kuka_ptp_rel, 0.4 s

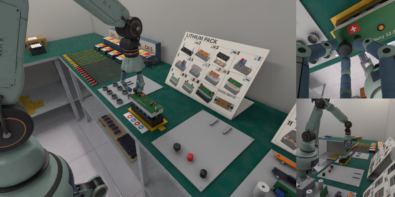R joints -8 8 112 -2 49 157, 404 55 111, 0 0 -100, -85 -52 0, 30, tips 0 -23 146, 20 11 147, -20 12 147. Torso joints 178. Base. Camera 73 -491 490, 48 67 -57, 79 -62 -5

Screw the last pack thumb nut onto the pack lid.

PTP_REL {A1 6.17, A2 -2.48, A3 0.79, A4 1.64, A5 1.43, A6 -34.03}
GRIP(36.2)
SET_thumb({thumb_x 0.0, thumb_y -3.4, thumb_z 0.0})
SET_index({index_x 2.9, index_y 2.5, index_z 0.0})
SET_middle({middle_x -3.5, middle_y 0.9, middle_z -0.1})
